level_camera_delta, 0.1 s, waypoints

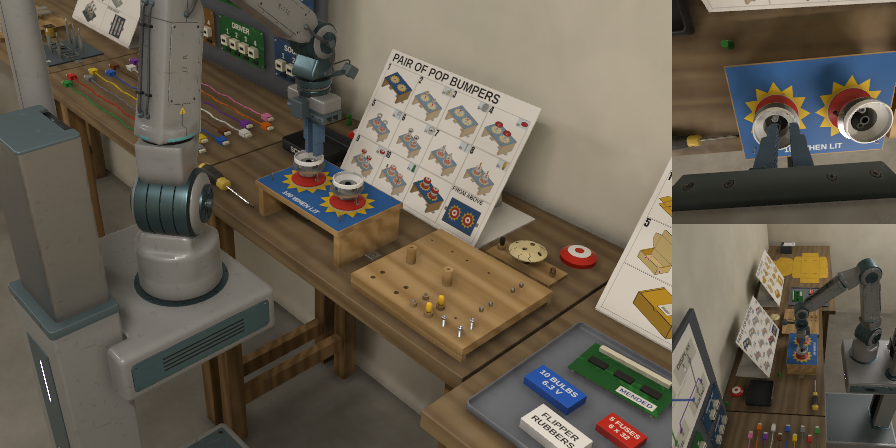R -35 690 1391, 0 100 -1, 65 -1 -76, 13. Base. Camera 821, 1 53 85, 100 -1 0

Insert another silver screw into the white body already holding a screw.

R516504479501500501500 B500500500
